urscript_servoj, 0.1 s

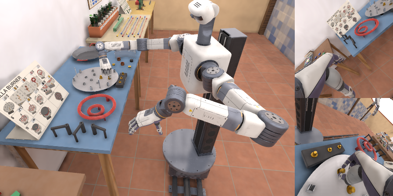R joints 71 40 -61 49 105 -99 -98, 607 -328 51, 0 0 -100, -27 96 0, 8, tips 16 32 124, 15 64 125, 7 45 69, -10 42 62, -21 41 56. L joints 76 100 -60 121 99 -66 3, 420 410 222, 0 0 -100, -94 34 0, 96, tips 15 12 123, 21 -106 124, 4 -106 125, -13 -107 122, -28 -104 102. Torso joints 621. Base. Camera 489 931 819, -11 -77 -63, -99 14 -1
servoj([1.2317, 0.7008, -1.0568, 0.8555, 1.8268, -1.7212, -1.7059]) # right
rq_move(235) # right
set_thumb([0.016, 0.032, 0.124]) # right
set_index([0.015, 0.064, 0.125]) # right
set_middle([0.007, 0.045, 0.069]) # right
set_ring([-0.010, 0.042, 0.062]) # right
set_little([-0.021, 0.041, 0.056]) # right
servoj([1.3342, 1.7392, -1.0429, 2.1092, 1.7232, -1.1553, 0.0585]) # left
rq_move(0) # left
set_thumb([0.015, 0.012, 0.123]) # left
set_index([0.021, -0.106, 0.124]) # left
set_middle([0.004, -0.106, 0.125]) # left
set_ring([-0.013, -0.107, 0.122]) # left
set_little([-0.028, -0.104, 0.102]) # left
set_torso([0.621])
set_base([0.000, 0.000, 0.0000])

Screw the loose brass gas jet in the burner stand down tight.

rq_move(233) # right
set_thumb([0.006, 0.032, 0.124]) # right
set_index([0.023, 0.063, 0.125]) # right
set_middle([0.006, 0.045, 0.069]) # right
set_base([0.000, 0.000, 0.0003])
